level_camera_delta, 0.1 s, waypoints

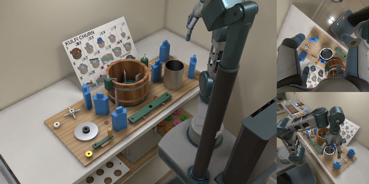R 307 697 1193, 0 100 0, -81 0 -59, 150, tips 0 -84 158, 85 0 158, 0 85 158, -85 0 158. Base. Camera 1039, 0 68 74, 100 0 0

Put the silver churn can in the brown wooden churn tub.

R464548501500499500476t500512500i489500500m500489500r511500500 B501500500
